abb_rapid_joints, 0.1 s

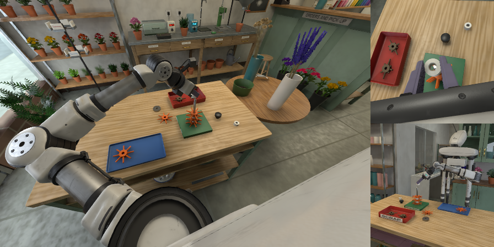R joints -46 95 71 119 79 59 -4, 682 -240 228, 22 -67 -71, -95 -32 1, 27. Torso joints 631. Base. Camera 243 -28 561, 62 -24 -75, -36 -93 0
MoveAbsJ [-46.5,95.1,71.4,119.0,78.7,59.1,-3.9], vmax, fine, tool0;
g_MoveTo 26.9;
Set_torso [631.4];
Set_base [0.0,0.0,0.0];

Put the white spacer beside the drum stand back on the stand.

MoveAbsJ [-45.6,94.8,72.8,119.2,80.3,58.0,-4.9], vmax, fine, tool0;
g_MoveTo 0.0;
